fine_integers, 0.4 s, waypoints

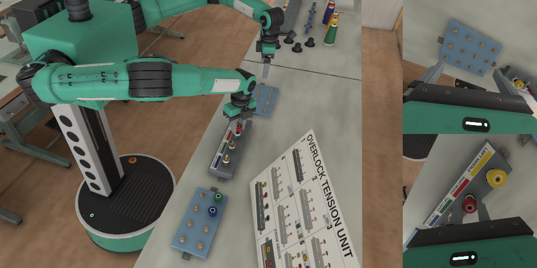R 609 47 78, 0 0 -100, 62 79 0, 28. L 627 346 169, 0 0 -100, 27 -96 0, 110. Base. Camera 799 -752 848, -28 66 -70, 93 37 -2
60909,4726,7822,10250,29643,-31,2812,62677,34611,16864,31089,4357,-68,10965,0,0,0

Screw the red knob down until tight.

60885,4855,7911,21700,22610,87,2349,62700,34622,16866,31090,4357,-65,10965,-3,6,3
